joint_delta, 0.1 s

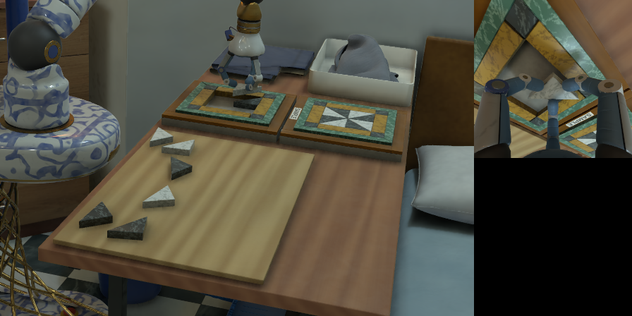R joints -71 50 -40 77 32 65 12, 436 406 63, 0 -1 -100, 96 26 -1, 32, tips 0 -24 133, 21 12 133, -21 12 133. Torso joints 466. Base. Camera 831 -1498 723, -19 90 -40, 97 24 7

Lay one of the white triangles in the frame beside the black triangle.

R503504505503506488497485t500504497i494496497m507496496 B500500500
